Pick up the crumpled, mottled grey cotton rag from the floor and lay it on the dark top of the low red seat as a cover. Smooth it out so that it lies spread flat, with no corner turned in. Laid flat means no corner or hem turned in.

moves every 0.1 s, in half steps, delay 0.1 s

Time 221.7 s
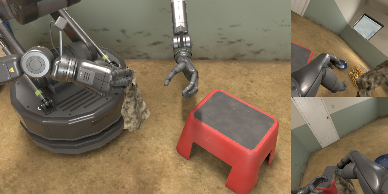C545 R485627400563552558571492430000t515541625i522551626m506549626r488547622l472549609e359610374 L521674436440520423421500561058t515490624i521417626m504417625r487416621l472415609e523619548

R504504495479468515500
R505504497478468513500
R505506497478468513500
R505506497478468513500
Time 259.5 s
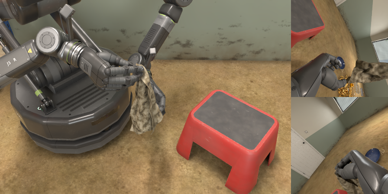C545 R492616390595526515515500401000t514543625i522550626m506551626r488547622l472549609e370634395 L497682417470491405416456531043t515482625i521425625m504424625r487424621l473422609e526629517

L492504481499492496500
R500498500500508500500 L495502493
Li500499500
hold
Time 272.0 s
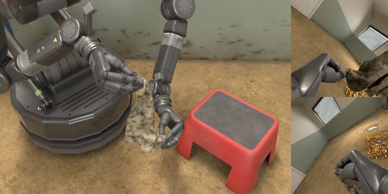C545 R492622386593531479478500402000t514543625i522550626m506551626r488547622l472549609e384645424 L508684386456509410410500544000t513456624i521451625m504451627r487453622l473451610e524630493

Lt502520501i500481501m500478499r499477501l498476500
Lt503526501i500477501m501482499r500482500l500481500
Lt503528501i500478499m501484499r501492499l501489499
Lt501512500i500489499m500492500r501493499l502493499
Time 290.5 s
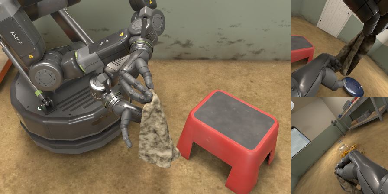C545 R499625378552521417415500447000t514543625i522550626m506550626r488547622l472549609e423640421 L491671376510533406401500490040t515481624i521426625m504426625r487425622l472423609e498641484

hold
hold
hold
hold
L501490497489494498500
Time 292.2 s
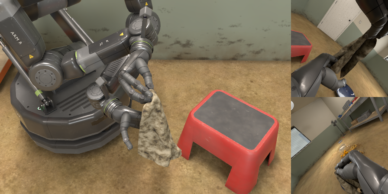C545 R499625378552521417415500447000t514543625i522550626m506550626r488547622l472549609e423640421 L491670375515516402401500485040t515481624i521426625m504426625r487425622l472423609e493641481

hold
hold
hold
hold
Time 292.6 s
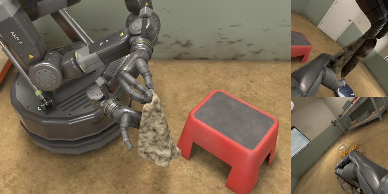C545 R499625378552521417415500447000t514543625i522550626m506550626r488547622l472549609e423640421 L491670375515516402401500485040t515481624i521426625m504426625r487425622l472423609e493641481

hold
hold
hold
hold
hold
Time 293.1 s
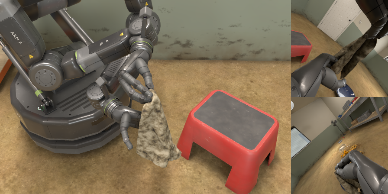C545 R499625378552521417415500447000t514543625i522550626m506550626r488547622l472549609e423640421 L491670375515516402401500485040t515481624i521426625m504426625r487425622l472423609e493641481

hold
hold
hold
hold
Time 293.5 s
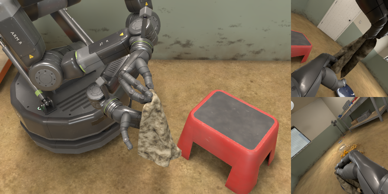C545 R499625378552521417415500447000t514543625i522550626m506550626r488547622l472549609e423640421 L491670375515516402401500485040t515481624i521426625m504426625r487425622l472423609e493641481

hold
L502496503500506500500t500495500i500503500m500504500r500505500l500504500
L505496504499514498500i500504500l500505500
L510496508497522499500t500495500m500504500r500505500e549492522
L511496509497528499500t500496500i500504500m500504500r500506500l500505500e562488525
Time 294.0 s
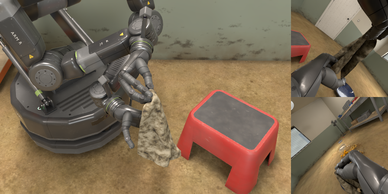C545 R499624378552521417415500447000t514543625i522550626m506550626r488547622l472549609e423640421 L492670375510516402400501490033t515477624i521429625m504429625r487430622l472427609e496641483

L511496512498532501500t500496500i500504500m500504500r500505500l500505500
R498498501 L510496510500530500500t500496500m500504500r500506500l500505500
L509496506497526499500t500496500i500504500m500504500r500506500l501506500
L505496504497518499500t500496500i500504500m500504500r500506500l501506500
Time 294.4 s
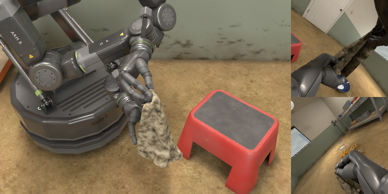C545 R499624378552521417415500447000t514543625i522550626m506550626r488547622l472549609e423640421 L493669377490515402401500511024t515472624i521433625m504434625r487436622l472433609e508638488

L502498503500510500500t500496500m500504500r500506500l500506500
Lt500496500i500504500m500504500r500506500l500505500
L500496500500502500500t500495500i500504500m500504500r500506500l500505500
Lt500495500i500504500m500504500r500506500l500506500
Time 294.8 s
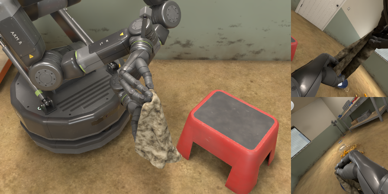C545 R499624378552521417415500447000t514543625i522550626m506550626r488547622l472549609e423640421 L494669377483514402401500517014t516468624i521438625m504439625r487444622l472440609e512637490

Lt499495500i500504500m500504500r500506500l500506500
Lt499495500i500504500m500504500r500506500l500506500
Lt500495500i500504500m500505500r500505499l500506500
Lt500495500i500504500m500505500
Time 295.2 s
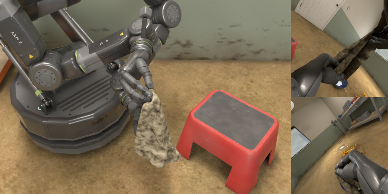C545 R499624378552521417415500447000t514543625i522550626m506550626r488547622l472549609e423640421 L494669377483514403402500518003t515462625i521443625m504444625r487451622l472447610e512637490

Lt500494500i500504500m500505500
R498498501 L501498504t500494500i500505500m500505500
R498500508501494502500e493502490 L507498514502500499500i500506500m500505500
R499502516501486502500e482504481 L516498530503502498500i500507499m500506499
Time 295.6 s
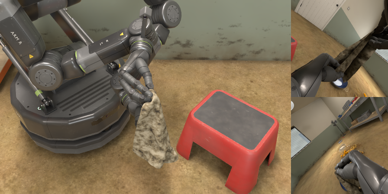C545 R499625378552521417415500447000t514543625i522550626m506550626r488547622l472549609e423640421 L494669378483514403402500518000t515459626i521445626m504448626r487453621l472451609e512637490

R499506523501478504500e469506470 L528498551505504497500m500502499
R498510528502470506500 L536498570506506498500t502476491i499512495m500506496
R497514534501464509500e447514493 L544496581508506497500t504460482i498519491m501510494e559472574
R496518537501462509500 L548494586508508497500t506450471i497526486m501513492e561462577
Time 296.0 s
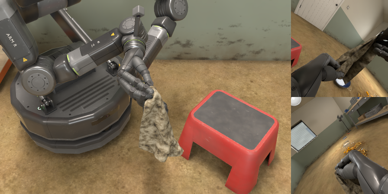C545 R499627383565524427426498433000t514543625i522550626m506550626r488547622l472549609e418642417 L500669389480518404402500520000t515459626i522446627m504450626r487453621l472451609e519635499

R495522535501462509500 L553490590509508496500t506452472i497527486e560454580
R494524533503460508500 L555490593509508496500e557448585
R493526532503460508500 L555486593508508497500e553442583
R494530533501460509500 L555482593508508497500e548434583
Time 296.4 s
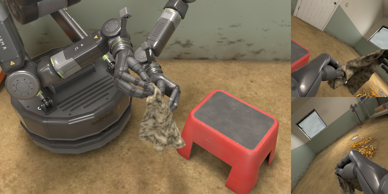C545 R499631391580529447447495416000t514543625i522550626m506551626r488547622l472549609e406644415 L510668407476525406403501525000t516456625i522445627m505451625r487453621l472451609e530626516

R497534534501460509500 L554476592508508497500e542428581
R499538537503460508500 L552474588509508496500e536424577
R501540540503460508500 L548470586509508496500e530422572
R502544542503460508500 L545468583509506496500e524420569
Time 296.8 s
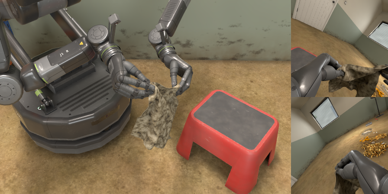C545 R499639399589534471472493404000t514543624i522550626m506551626r488547622l472549609e395643409 L520664425471531409405502531000t516456625i522445627m505451625r487453621l472451609e539612532

R505542545501460509500 L543468580508506497500e517420563
R509540548501460509500 L540472575508508497500
R515538553501458509500 L537474571508508497500
R518534553503460508500 L535476568509508496500
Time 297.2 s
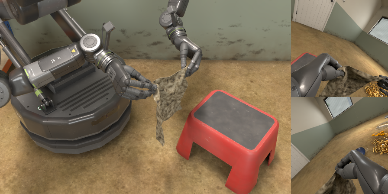C545 R501648409592540496499493400000t514544624i522550626m506551627r488547622l472549609e388641403 L529659441468537413406501535000t516456625i522445627m505451625r487453621l472451609e543596545

R519530555503460508500e504484471 L534480569509508496500
R520526557501460509500e512484468 L531486569509508496500
R523518557501460509500e519484467 L530492567508508497500
R523514557503460508500e524488471 L528500565509508499500
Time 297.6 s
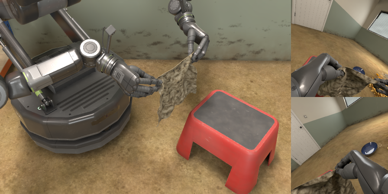C545 R505654421587545521526495404000t514544624i522550626m505552627r488547622l472549609e388639398 L535656455465544417408501540000t516456625i522444627m505452625r487453621l472451609e542582554

R523508554503462508500e530486469 L527502564508506497500
R521506548503466508500 L524504559508506497500
R517502539502472506500 L518502543506504498500
R511500526501480504500 L512500531504504499500
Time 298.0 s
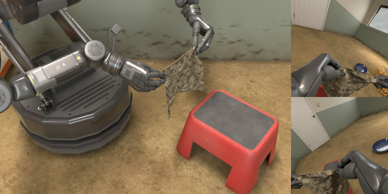C545 R509657433576549543549499413000t513544624i522550626m505552627r488547622l472549609e393636393 L540657468462548421410500544000t516456625i522444627m505452625r487453621l472451609e540573559

R504500512499490503500 L504500517
R501498504 L502498506502502499500
hold
L499496498
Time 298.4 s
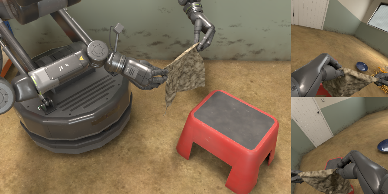C545 R510657436572550547555500416000t513545624i522550625m505552627r488547622l472549609e396635391 L542658471460550423411500545000t516456625i522444627m505452625r487453621l472451609e539570560

hold
hold
hold
hold
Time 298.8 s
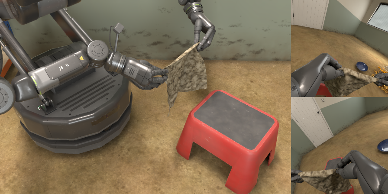C545 R510657435572550547555500416000t513545624i522550625m505552627r488547622l472549609e396635391 L541657471461550423411500546000t516456625i522444627m505452625r487453621l472451609e539570560

hold
hold
hold
hold
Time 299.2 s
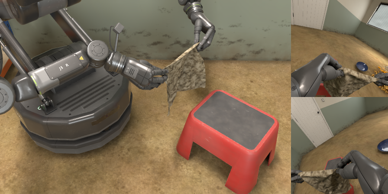C545 R510657435572550547555500416000t513545624i522550625m506552627r488547622l472549609e396635391 L541657471461550423411500546000t516456625i522444627m505452625r487453621l472451609e539570560

hold
hold
hold
hold
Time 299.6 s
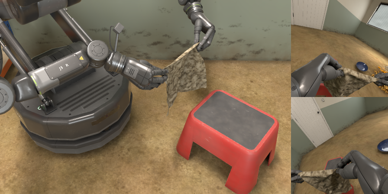C545 R510657435572550547555500416000t513545624i522550625m506552627r488547622l472549609e396635391 L541657471461550423411500546000t516456625i522444627m505452625r487453621l472451609e539570560

hold
hold
hold
hold
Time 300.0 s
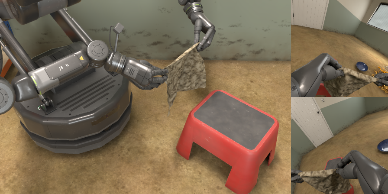C545 R510657435572550547555500416000t513545624i522550625m506552627r488547622l472549609e396635391 L541657471461550423411500546000t516456625i522444627m505452625r487453621l472451609e539570560

hold
hold
hold
hold
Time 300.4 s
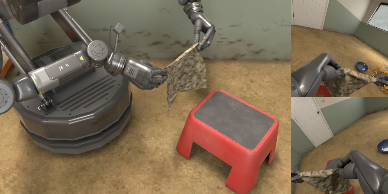C545 R510657435572550547555500416000t513545624i522550625m506552627r488547622l472549609e396635391 L541657471461550423411500546000t516456625i522444627m505452625r487453621l472451609e539570560

hold
hold
hold
R500514500498500504500 L500514500505500497500
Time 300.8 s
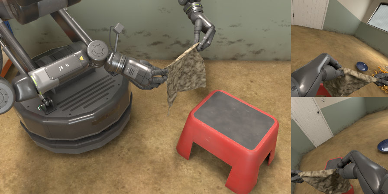C545 R510657435572550547555500416000t513545624i522550625m506552627r488547622l472549609e396635391 L541657471461550423411500546000t516456625i522444627m505452625r487453621l472451609e539570560

R500534500494500509500 L500532500510500493500
R498556501490500517500e517502503 L499556498516500491500
R498570501488500521500e525502505 L499568498521500488500
R502578499484500523500e527502508 L499578498525500487500
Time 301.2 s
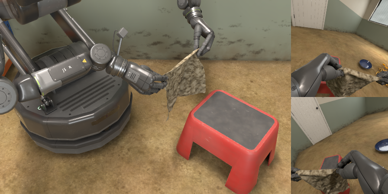C545 R510666436568558545555500416000t513545624i522550625m506553627r488547622l472549609e397636391 L542666471463558427411500545000t516456625i522444627m505452625r487453621l472451609e540574559

R502580496484500523500e529504514 L501580497525500487500
R510578490486500522500e534504513 L508580490524500488500
R517576483486500519500e540502511 L517578483521500488500
R531568471490500514500 L533568470516500491500
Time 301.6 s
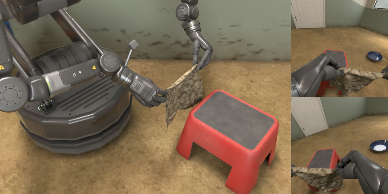C545 R511683434558572538555500416000t513545624i522550625m506553627r488547622l472549609e403636394 L543683470468572438411500546000t516456625i522444627m505452625r487453621l472451609e541584554

R543556460494500509500 L543554460510498493500
R553544451 L553544451
R557536446e552488501 L557536448503500498500
R557530446498500501500e556484500 L560530446e510538447
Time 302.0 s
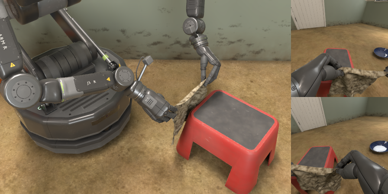C545 R520694426554576536555500416000t513545624i522550625m505553627r488547622l472549609e412636396 L552695462471576442411500545000t516456625i522444627m505452624r487453621l472451609e542595546

R559530444e558484506 L559528444
R557528446e558484513 L559528444
R559528444e563482517 L560528446
R559524444 L560526446
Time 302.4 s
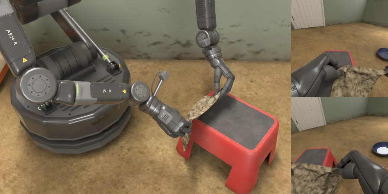C545 R532701415554577535555500417000t513545624i522550625m505553627r488547622l472549609e423633397 L564701451470576443411500546000t516456625i522444627m505452624r487453621l472451609e544602536

R557524448 L555526450
R545518456 L546518458
R530512469 L533512470
R515504483 L519504485
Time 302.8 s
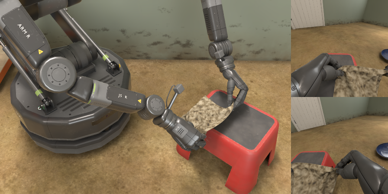C545 R543706406554576536555500417000t513545624i522550625m505553627r488547622l472549609e435629403 L575706442470577443411500546000t516456625i522444627m505452624r487453621l472451609e545608522

R505500494
hold
hold
hold
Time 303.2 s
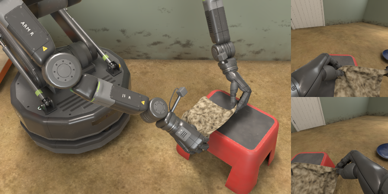C545 R544707404554577535555500416000t513545624i522550625m505553627r488547622l472549609e439628406 L577707440471577443411500546000t516456625i522444627m505452624r487453621l472451609e545608518

hold
hold
R497494502 L497494499
hold
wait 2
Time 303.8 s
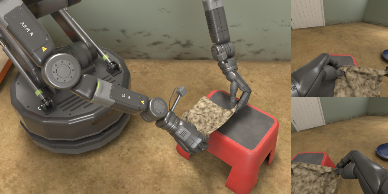C545 R544706404554577535555500416000t513545624i522550625m505553627r488547622l472549609e438628405 L577707440471577443411500545000t516456625i522444627m505452624r487453621l472451609e545608519

hold
Rt508539476i496476487m500484491
Rt506526486i498487494m499493495r499507501l498506501
Rt503497499i500509501m499509498r499517501l498518501
Rt503476501i499521501m501518500r500526500l500525500
Rt503471501i500525500m501516499
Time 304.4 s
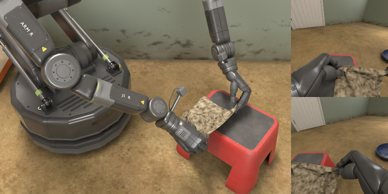C545 R544706404554577535555500416000t512546623i522550625m503554626r487554622l470556610e438628405 L577707440471577443411500545000t516456625i522444627m505452624r487453621l472451609e545608519

Rt502474501i499520499m501515500
Rt500490500i499508499m500508499r500504500l501505499
Rt500499500m500504500
Ri500499500r500501500
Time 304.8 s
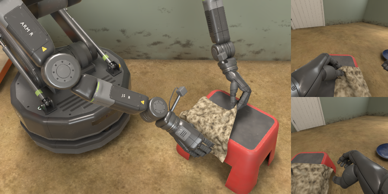C545 R544706404554577535555500416042t515517624i521576625m504574625r487574622l472575609e438628405 L577707440471577443411500545000t516456625i522444627m505452624r487453621l472451609e545608519

hold
hold
hold
R501498497
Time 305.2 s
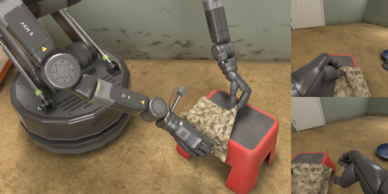C545 R544706404554577535555500416041t515519624i521575625m504574625r487575622l472577609e438628405 L577707440471577443411500545000t516456625i522444627m505452624r487453621l472451609e545608519

R510500486
R517500476
R515494465
R507490464
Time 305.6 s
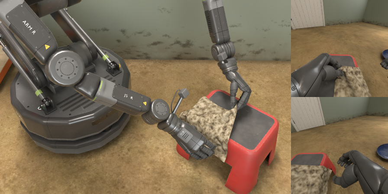C545 R546707402554577535555500416041t515519624i521575625m504574625r487575622l472577609e442627408 L577707440471577443411500545000t516456625i522444627m505452624r487453621l472451609e545608519

R501488473 L496496501e494508502
Le490514510
Le485518513
R497496499 Le486518512
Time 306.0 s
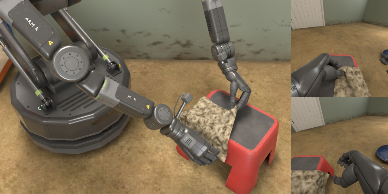C545 R548706397554577535555500417041t515519624i521575625m504574625r487575622l472577609e445624408 L576707440471577443411500546000t516456625i522444627m505452624r487453621l472451609e544609520

Le487516509
Le487516509
hold
R489482488 L506500501502496499500e487516502
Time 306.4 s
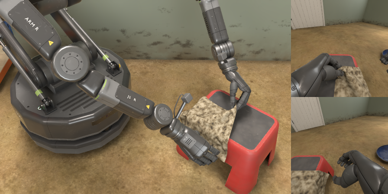C545 R548706397554577535555500416041t515519624i521575625m504574625r487575622l472577609e445624408 L576707440471577443411500545000t516456625i522444627m505452624r487453621l472451609e542612523

R475466471 L517504500504490499500e488518496
R459452458 L527510503508486497500
R448442460e431480394 L536510499511480495500
R443434464e430470400 L540512501515474494500
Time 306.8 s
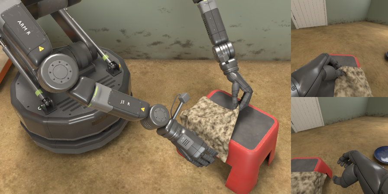C545 R544701392554577535555500416041t515519624i521575625m504574625r487575622l472577609e437624395 L580708440474578443409499541000t516456625i522444627m505452624r487453621l472451609e539616523

R439428469e431464411 L539512500517470496500
R439428472e432464423 L535514505518470495500
R442426472e435460431 L531510503518470495500e440558463
R446432474 L528510505518470495500e449548458
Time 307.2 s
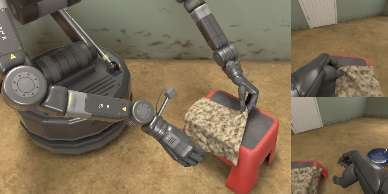C545 R532688385554577534554499416041t515519624i521575625m504574625r487575622l472577609e422618377 L588711441486585449403499523000t516456625i522444627m505453624r487453621l472451609e529626521

R456444479 L523506501515472494500
R468460486 L516504501512478496500m500510495
R484480494 L509498499
L504496499503496498500
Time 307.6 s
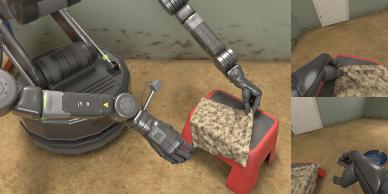C545 R523677380554577535555500416041t515519624i521575625m504574625r487575622l472577609e412612367 L593714442497590457400499505000t516455625i522444627m505453624r487453621l472451609e520634514

R500496500 L501494497
hold
hold
hold
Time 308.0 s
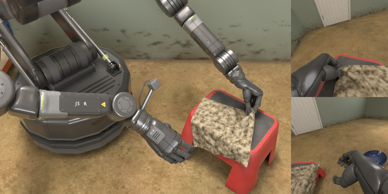C545 R523676380554577535555500416041t515519624i521575625m504574625r487575622l472577609e412611367 L594714442499591458400500503000t518456625i523444627m507453624r487453621l472451609e520634513

hold
R500498500
L500496500
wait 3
Lt504457475i496527487m498509495r500499501
Lt501475487i497515493m498499498r499491502l499494501
Lt498506498i499496498m498485501r499479502l499481501
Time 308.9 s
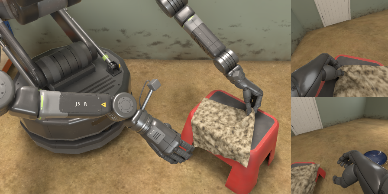C545 R523676380554577535555500416041t515519624i521575625m504574625r487575622l472577609e412611367 L594714442499591458400500503000t519456625i523444627m508453624r487452622l472451610e520634513

Lt497522499i499489498m498477502r499479500l500478500
Lt497528499i499483498m498478502r501486499
Lt498523500m498483500r501491498l500490499
Lt499509500i499492500m499493500l501494499
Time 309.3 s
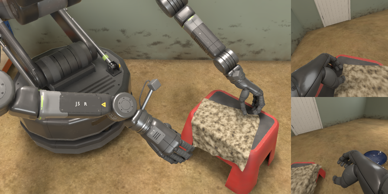C545 R523676380554577535555500416041t515519624i521575625m504574625r487575622l472577609e412611367 L594714442499591458400500503030t515476624i521430625m504431625r487431622l472429610e520634513

Lt500501501i500499501
hold
Lm500501500
L502496499t500499500
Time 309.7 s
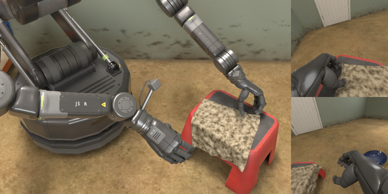C545 R523676380554577535555500416041t515519624i521575625m504574625r487575622l472577609e412611367 L594714442499591458400500503039t515480625i521426626m504426625r487427621l472424609e520634513

L516498499
L529498497
L539498497
L539496497
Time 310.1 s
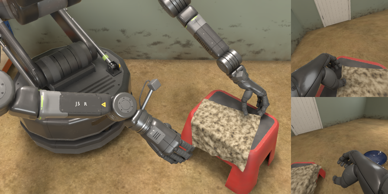C545 R523676380554577535555500416041t515519624i521575625m504574625r487575622l472577609e412611367 L598714441498591458400500503038t515480625i521427626m504427625r487427621l472424609e522633510

L542496498
L539490497
L530476498
L514462500
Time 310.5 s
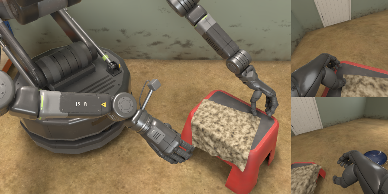C545 R523676380554577535555500416041t515519624i521575625m504574625r487575622l472577609e412611367 L606714441498591458400500503038t515480625i521427626m504427625r487427621l472424609e529628503

L493444500500502500500
L471434501501506497500
L450438498504514492500
L435450494508520487500e481506567
